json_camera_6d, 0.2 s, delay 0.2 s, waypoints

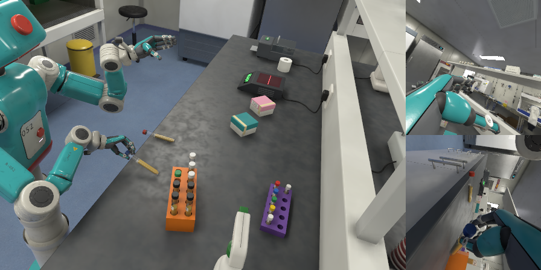R -231 61 912, 63 71 32, 45 -66 60, 11, tips 10 19 82, 14 40 84, 3 40 82, -9 34 81, -18 35 72. L -101 -240 793, 89 33 -32, -44 80 -40, 63, tips 10 8 81, 14 -69 82, 3 -70 83, -8 -70 80, -19 -69 68. Camera 684, 11 -78 -62
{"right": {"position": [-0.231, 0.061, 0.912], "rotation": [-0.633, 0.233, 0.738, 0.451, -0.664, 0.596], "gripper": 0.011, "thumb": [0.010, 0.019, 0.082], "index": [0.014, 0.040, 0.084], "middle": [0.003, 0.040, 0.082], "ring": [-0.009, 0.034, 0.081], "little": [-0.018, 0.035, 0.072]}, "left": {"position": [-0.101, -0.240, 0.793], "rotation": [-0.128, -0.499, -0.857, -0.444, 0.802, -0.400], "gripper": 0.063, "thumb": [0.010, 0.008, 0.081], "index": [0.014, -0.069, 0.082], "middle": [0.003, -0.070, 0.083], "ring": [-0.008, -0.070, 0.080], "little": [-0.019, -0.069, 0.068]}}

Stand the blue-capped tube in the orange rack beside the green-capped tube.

{"right": {"position": [-0.216, 0.053, 0.878], "rotation": [-0.587, -0.069, 0.807, 0.597, -0.710, 0.373], "gripper": 0.000, "thumb": [0.011, 0.030, 0.079], "index": [0.013, 0.031, 0.081], "middle": [0.003, 0.038, 0.081], "ring": [-0.008, 0.034, 0.080], "little": [-0.018, 0.036, 0.072]}, "left": {"position": [-0.101, -0.239, 0.793], "rotation": [-0.129, -0.498, -0.858, -0.443, 0.803, -0.399], "gripper": 0.063, "thumb": [0.010, 0.008, 0.081], "index": [0.014, -0.069, 0.082], "middle": [0.003, -0.070, 0.083], "ring": [-0.008, -0.070, 0.080], "little": [-0.019, -0.069, 0.068]}}
